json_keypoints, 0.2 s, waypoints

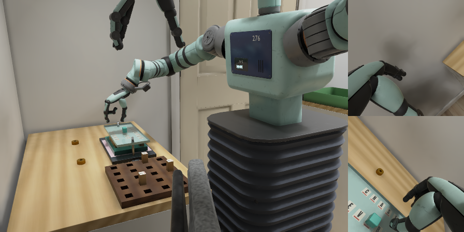R 454 -285 91, 7 0 -100, 100 -1 7, 24, tips 13 13 104, 13 64 105, 5 36 62. L 499 266 355, 0 0 -100, -100 0 0, 81, tips 13 10 103, 18 -89 104, 3 -90 105. Base. Camera 638 671 350, -39 -89 -25, -92 40 -1
{"right": {"points": [445.7, -284.9, 210.9, 431.8, -284.5, 89.7, 476.0, -285.1, 92.7], "thumb": [12.7, 13.3, 104.2], "index": [12.7, 64.0, 105.3], "middle": [5.1, 36.4, 62.4]}, "left": {"points": [498.9, 266.0, 474.9, 448.5, 266.1, 355.0, 549.1, 266.0, 354.9], "thumb": [12.7, 10.3, 103.3], "index": [17.8, -89.0, 104.3], "middle": [3.4, -89.5, 105.2]}, "base": [0.0, 0.0, 0.000]}

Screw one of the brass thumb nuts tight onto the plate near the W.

{"right": {"points": [450.3, -288.1, 212.4, 437.1, -287.7, 91.1, 480.5, -288.4, 94.2], "thumb": [12.6, 14.4, 104.0], "index": [12.3, 64.1, 105.2], "middle": [5.2, 36.5, 62.5]}, "left": {"points": [498.6, 266.1, 475.0, 448.2, 266.2, 355.1, 548.8, 266.1, 355.0]}, "base": [0.2, 0.0, 0.000]}
